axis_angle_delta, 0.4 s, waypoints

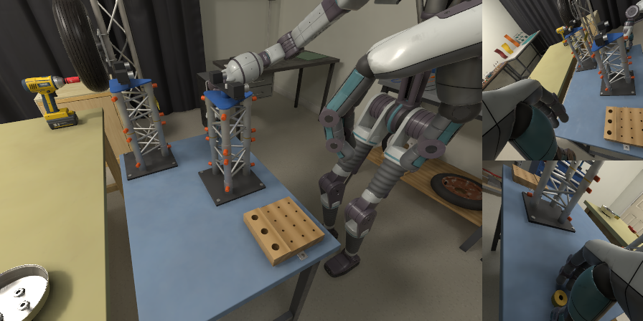R 562 -435 724, 3 4 -100, 54 84 5, 40, tips 21 28 153, 34 88 155, 9 89 155. L 562 380 1134, 0 0 -100, -70 71 0, 48, tips 21 -24 153, 34 -92 155, 10 -93 155. Base. Camera 797 528 1283, -29 -75 -60, -93 36 -1

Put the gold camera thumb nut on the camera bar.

right position: 0.0 0.0 -0.5; rotation: -0.90 -0.34 -0.26 0.1; gripper: 4.0; thumb: 0.0 0.0 0.0; index: 0.0 0.0 0.0; middle: 0.0 0.0 0.0
left position: 0.0 0.0 0.0; gripper: 4.9; thumb: 0.0 0.0 0.0
